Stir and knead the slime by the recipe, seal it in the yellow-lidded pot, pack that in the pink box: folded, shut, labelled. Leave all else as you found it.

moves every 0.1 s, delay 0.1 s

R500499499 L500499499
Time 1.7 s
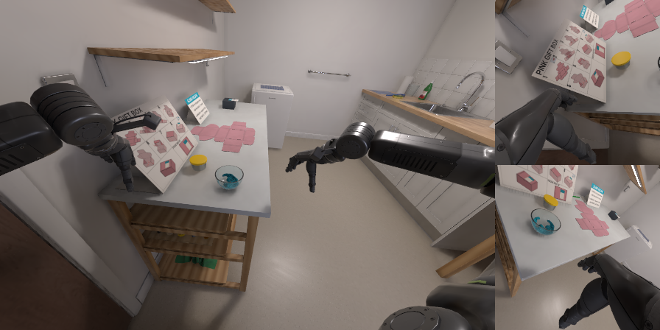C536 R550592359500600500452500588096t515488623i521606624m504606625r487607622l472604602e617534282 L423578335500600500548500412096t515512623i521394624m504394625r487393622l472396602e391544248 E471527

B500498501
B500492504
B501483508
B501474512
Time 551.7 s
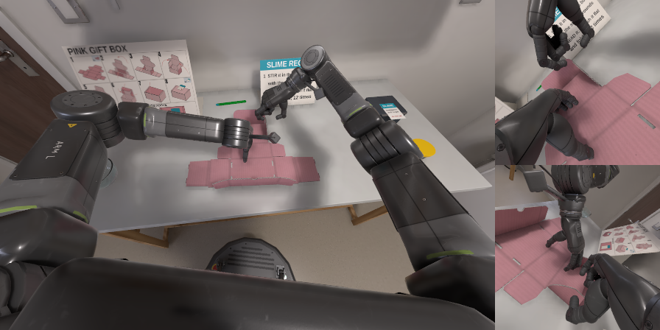C558 R517610364491600502402492481027t516518606i516576607m506544574r490540566l479539559e570573301 L496628345500600501490501401088t513506624i521404625m504403624r488402621l472402606e416561312 E506554

Rt501499504i500503506m500500504r500500501
Rt503492512i500512514m499503520r500497512l501499504
Rt499482517i502523516m498525542r498512541l501501526
Rt499473513i503525510m498548545r497546554l497524546
Rt499478505i505516503m499558529r497565542l492558540
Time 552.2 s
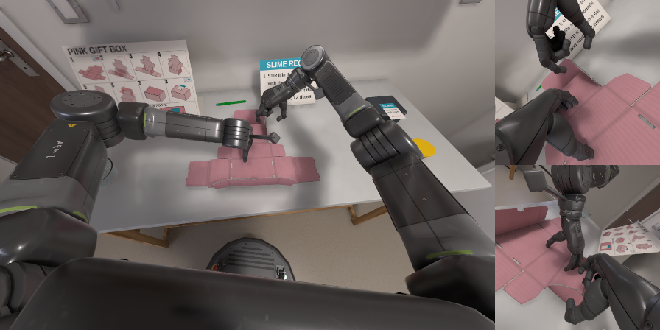C558 R517610364491600502402492481053t517506621i517594623m505554607r489541593l480537575e570573301 L496628345500600501489501401088t513506624i521404625m504403624r488402621l472402606e416561312 E506554

Rt499487500r499555516l491560519
Ri502501500m500521501l496538500
Rm500507500r500510498l500515495
R500501501t499502501i500493501m500496500r500500499l501489503 L498512496t502493502i500502501m500503502r500508500l501507503
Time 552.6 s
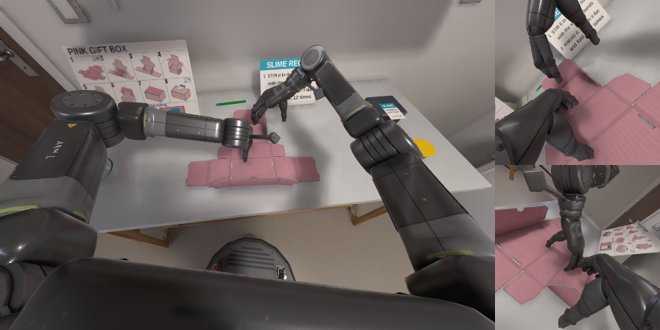C558 R517610364491600502402492480096t516488623i521606624m504605626r487604622l471598606e570573301 L496628345500600501489501401088t513506624i521404625m504403624r488402621l472402606e416561312 E506554

R500509501t500508501i500489501m500488499r500493499l501491504 L498496493499503501500t502484502i500507501m500505502
R500517500t500513502i500488501m500489500r500489500 L498478491499507501500t502473501i500513501m500509501e491483499
R500513499t500514501i500489500m500488500r500489500l500494501 L500470488499517500500t502469499i500516501m500511500e483477496
R500504497i500488500m500488500r500488500l500491500 L500473484500526500500t501475497i500513500m500509500r500503500l500502501e477479492
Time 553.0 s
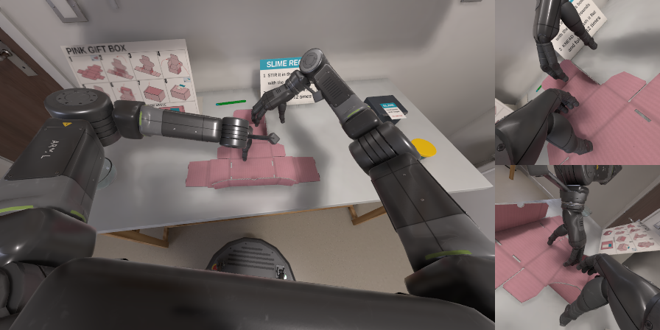C559 R516615364491600501402491481083t515497625i521594626m504595625r487596622l472590609e569575299 L495623342499600500483500402061t515487625i521413626m504409625r488410621l473408608e412555310 E506554

Ri500489500m500488500r500488500l500491500 L500481481500530500500t499511499i500498499m500502500e475485490
Rt500502498i500489500m500488500r500488500 L500489488500520500500i500493499
Rt500507499i500496500m500495500r500494500l500500499 L500496496500508499500
Rt500510500i500496500m500495500r500495500l500500499 Lt500508500
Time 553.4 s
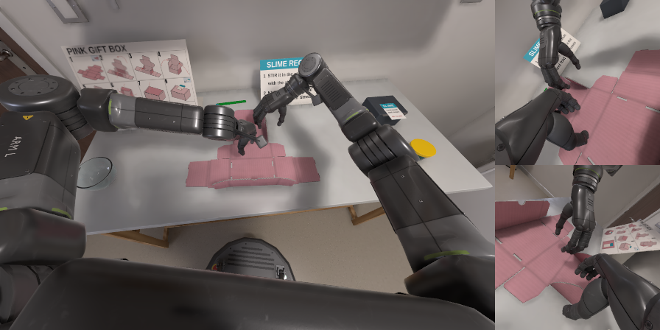C559 R517615364491600502402492481060t515505625i521580626m504580625r487582622l472579610e569575300 L495617337499600501451500413060t515489624i521415626m504413625r488412621l473410609e406552308 E506554

R500499499t500502500m500499500r500496500
Rt500509499i500492499m500495499r500497500
Rt500502500i500499500m500499500
Rt500505500 L500499499
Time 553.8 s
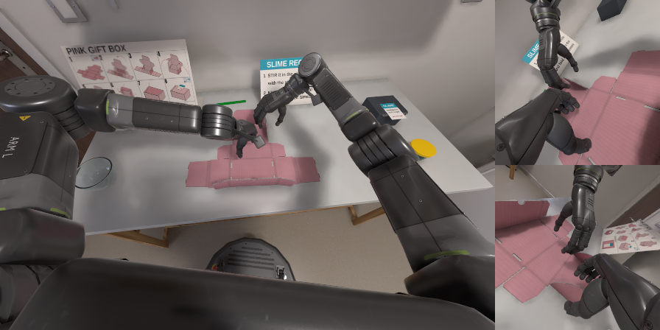C559 R516615364491600502402491480047t515514624i521574625m504577625r487578622l472579609e569575299 L495617337500600500451500413065t515493625i521413625m504413625r488412621l473410609e405552307 E506554

R501499498 L500497496500505500500
L500496493500511500500
R500498498 L501495490500515500500
R500499498 L501494489500516500500
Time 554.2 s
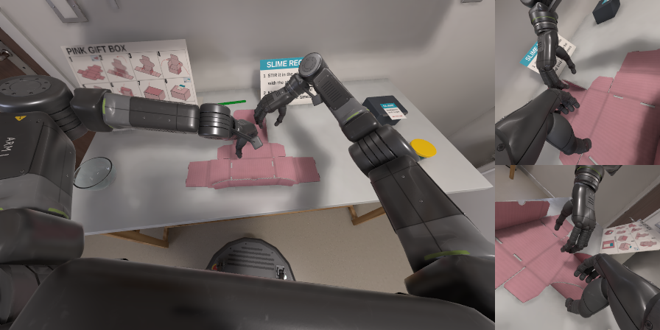C559 R516615363491600502402491481046t515516624i521577626m504577625r487578622l472579609e570575299 L495616335500600500443500418065t515493625i521413625m504413625r488412621l473410609e403551306 E506554

R500499498 L500493490500516500500
L500494490500516500500
L500497485501520501500e494491496
L500499478503526502500
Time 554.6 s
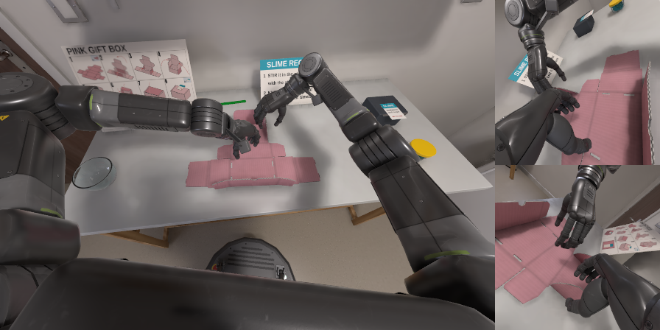C559 R516615363491600502402491480045t515516624i521577626m504577625r487578622l472579609e570575299 L495614331500600501425500434065t515493625i521413625m504413625r488412621l473410609e400548304 E506554

L499504473504530502500
L498510471505531502500
L498520474505528502500
L499529479504522501500
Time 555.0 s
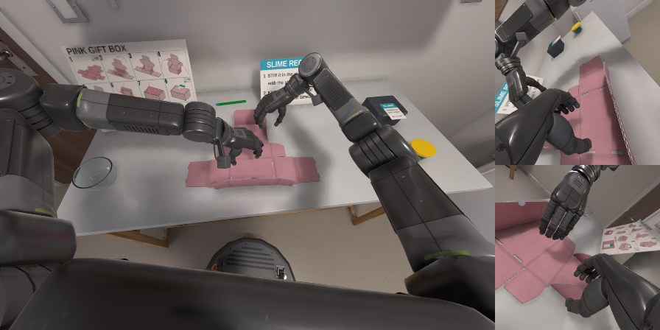C559 R516615363491600502402491481045t515516624i521577626m504577625r487578622l472579609e570575299 L494617321499600508404501471065t515493625i521413625m504413625r488412621l473410609e397547303 E506554

L500524487502513501500
L500511494
L501501498500501500500e501498501
Le501496501
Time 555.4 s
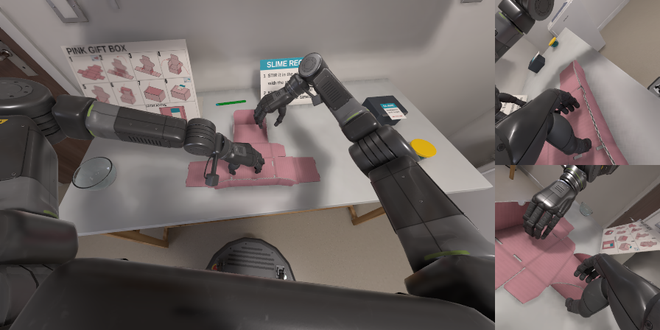C559 R516615363491600501402491481045t515516624i521577626m504577625r487578622l472579609e570575299 L494625317499599511401500487065t515493625i521413625m504413625r488412621l473410609e398550303 E506554

hold
hold
hold
L500499499
hold
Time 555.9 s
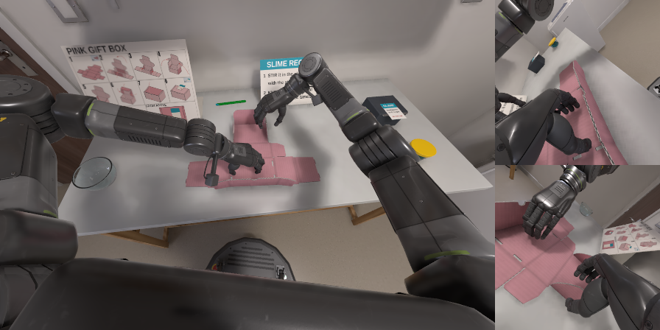C559 R516615363491600501402491481045t515516624i521577626m504577625r487578622l472579609e570575299 L494625317499599510401501487065t515493625i521413625m504413625r488412621l473410609e398549303 E506554

R501498498
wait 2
R501499498
hold
R501502499t500504500i500495500m500496500r500496500l500494501 L501501499
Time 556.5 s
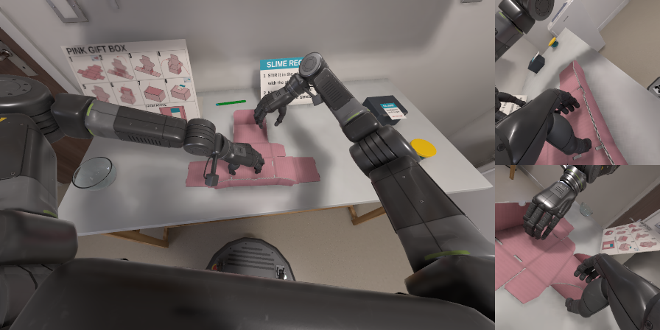C559 R517615363491600502402491480045t515516624i521577626m504577625r487578622l472579609e570575299 L494625317499599510401501487065t515493625i521413625m504413625r488412621l473410609e398549303 E506554

R501513499t500505500i500494500m500495500r500495500l500493501 L501505499
R501524499i500494500m500495500r500495500l500494500 L501509499
R500529499t500504500i500494500m500495500r500495500l500496500 L500511499
R500524500501501500500t500504500i500494500m500495500r500495500l500495500 L500512499
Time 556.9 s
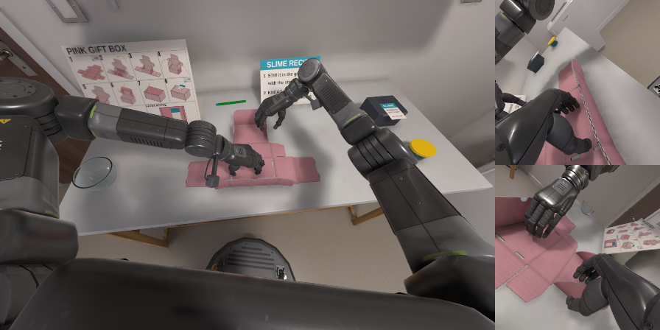C559 R517622363491600501402491481036t515521624i521571626m504572625r487573622l472572609e569578298 L494627317499599510401501487065t515493625i521413625m504413625r488412621l473410609e398551304 E506554

R500514499t500504500i500494500m500495500r500495500l500495500 L500512499
Rt500505500i500494500m500495500r500495500l500495500 L499516499500501501500
Rt499505500i500494500m500495500r500495500l500494500
Rt499505500i500494500m500495500r500495500l500495500 L497516500t501497500i501496500
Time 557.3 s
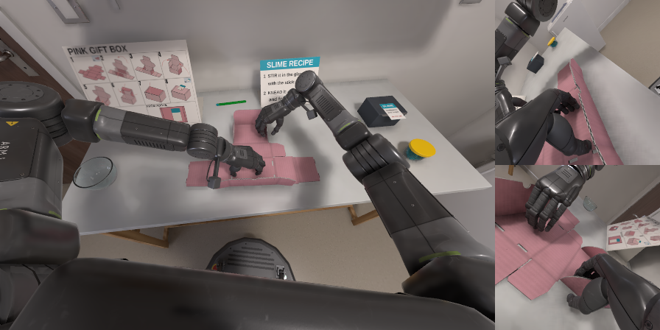C558 R517627364491600502402492481024t516526625i521563626m504566625r487566622l472567609e568580299 L495628318500599511401502488066t514496624i520416625m504413625r488412621l473410609e399552305 E506554

Rt500505500i500494500m500495500r500495500l500494500 Lt501496500i502495500
Rt500505500i500494500m500495500r500495500l500494500
Rt500505500i500493500m500495500r500494500l501494500 Lt501495501i502494501
Rt500505500i500493500m500495500r500494500l501494500 Lt501494501i502494501
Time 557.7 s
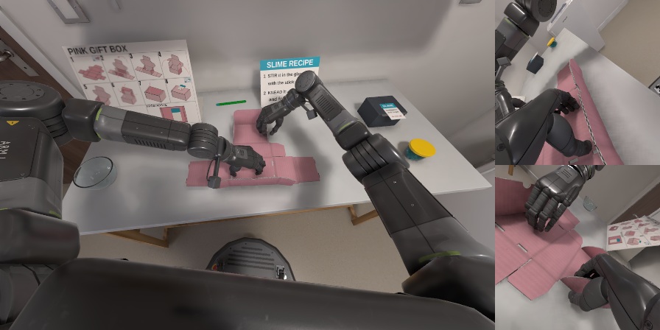C558 R517627364491600502402492481011t515532625i521556626m504560625r487560622l472559609e568580299 L495628318500599511401501488067t515496624i520416625m504413625r488412621l473410609e399552305 E506554

Rt500505500i500496499m500495500r500494500l501495500 Li503493501
Rt500505500i500499499m500495500r500494500l500496500 Lt501494501
Rt500506500m500495500 Lt501493501i503493501
Rt501509497i500493498m500499499r500493500l500496500 Li503492501
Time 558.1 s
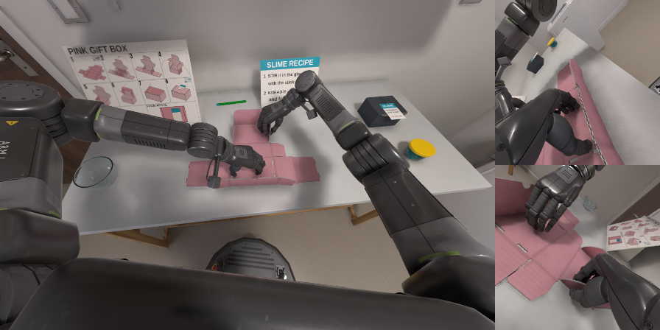C558 R517627364491600502402492481002t515536625i521553626m504554625r487553622l473553609e568580299 L495628318500599511401502488066t515495624i521415625m504413625r488412621l473410609e399552305 E506554

Rt502520491i499484494m500497497
Rt504531484i498477490m501493495 Li502491500
Rt504531483i497478489r501494497 Lt500493500
Rt504532483i496477489r502493497l500499500 Lt500493500
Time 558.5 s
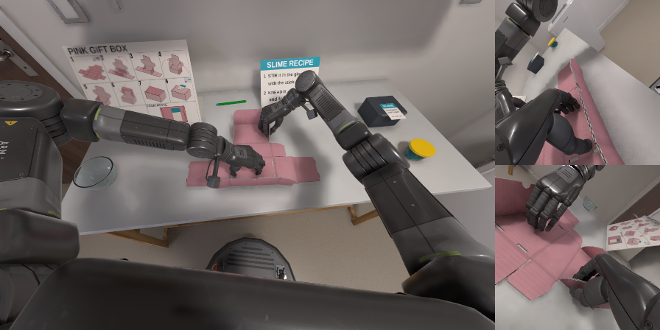C558 R517627364491600502402492481000t516539624i522552626m505551623r487549623l473550610e569580299 L495628318500599511401502488065t515494625i521415626m504413625r488412621l473410609e399552305 E506554

Rt503531484 Lt500492500i502491499
Ri497477489 Li502490499
hold
hold
